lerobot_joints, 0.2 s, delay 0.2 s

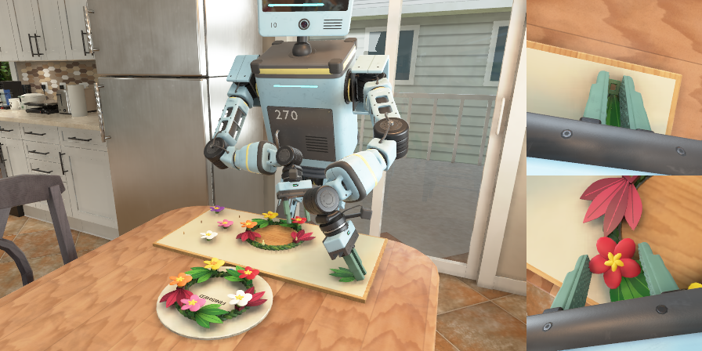R joints 64 5 -80 99 -158 78 47, 405 119 785, 39 32 -86, 63 -78 -1, 52. L joints 89 26 -91 54 -127 87 127, 595 358 760, -1 52 -85, 100 0 -1, 14. Torso joints 445. Base. Camera 1418 502 1264, -85 -43 -29, -45 90 -1
{"right_j1.pos": 64.3, "right_j2.pos": 5.0, "right_j3.pos": -80.1, "right_j4.pos": 98.8, "right_j5.pos": -158.5, "right_j6.pos": 78.0, "right_j7.pos": 47.0, "right_grip.pos": 47, "left_j1.pos": 88.7, "left_j2.pos": 25.7, "left_j3.pos": -91.5, "left_j4.pos": 54.1, "left_j5.pos": -127.3, "left_j6.pos": 86.6, "left_j7.pos": 126.5, "left_grip.pos": 13, "t1.pos": 444.8, "forward.pos": 0.0, "left.pos": 0.0, "turn_left.pos": 0.0}

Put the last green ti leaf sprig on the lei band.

{"right_j1.pos": 63.6, "right_j2.pos": 4.8, "right_j3.pos": -80.6, "right_j4.pos": 96.5, "right_j5.pos": -158.6, "right_j6.pos": 76.1, "right_j7.pos": 46.6, "right_grip.pos": 38, "left_j1.pos": 88.8, "left_j2.pos": 25.6, "left_j3.pos": -91.4, "left_j4.pos": 53.6, "left_j5.pos": -127.2, "left_j6.pos": 86.4, "left_j7.pos": 126.2, "left_grip.pos": 10, "t1.pos": 444.0, "forward.pos": 0.0, "left.pos": -0.1, "turn_left.pos": 0.0}
